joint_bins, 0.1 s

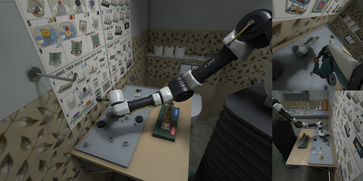R joints 26 25 51 -13 -91 108, 403 -558 43, 0 0 -100, -51 -86 0, 8, tips 17 30 106, 18 63 107, 7 44 66, -10 41 58, -21 40 53. Torso joints 412. Base. Camera 575 84 638, -34 -76 -55, -90 42 -3

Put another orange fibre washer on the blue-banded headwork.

128 128 128 128 128 128 16 128 128 128 128 128 128 128 128 128 128 128 128 128 128 128 128 128 128 128
